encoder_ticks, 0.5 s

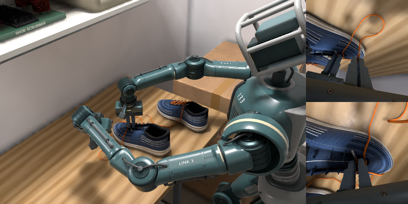R joints 88 -5 -93 46 86 -90 115, 566 22 91, 4 -9 -99, 90 44 -1, 8. L joints 73 32 -59 61 99 -83 -51, 604 154 144, 6 -60 -80, 97 22 -10, 2. Torso joints 372. Base. Camera 24 884 919, 37 -73 -57, -90 -43 -3
3050,1986,989,2572,3023,1029,3362,8,2882,2411,1375,2746,3174,1105,1468,2,372,0,0,2048

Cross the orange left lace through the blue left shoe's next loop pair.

3064,1975,983,2566,3014,1012,3355,8,2882,2411,1375,2746,3174,1105,1468,0,372,0,0,2048
